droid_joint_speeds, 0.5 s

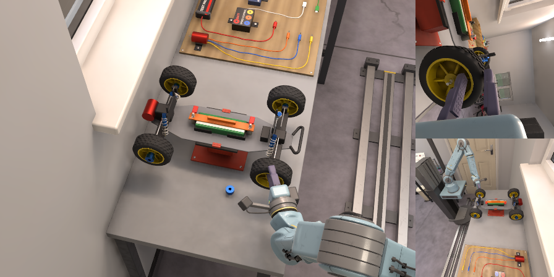R joints -23 39 -33 137 -139 80 -111, 483 -200 183, 40 -92 -1, 0 -1 100, 29. Torso joints 494. Base. Camera 473 459 1301, 14 -54 -83, -97 -23 -2

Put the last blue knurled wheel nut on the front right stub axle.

[-0.15, -0.02, 0.05, 0.01, 0.18, 0.04, -0.10, 0.60, 0.000, 0.000, 0.000, 0.000]
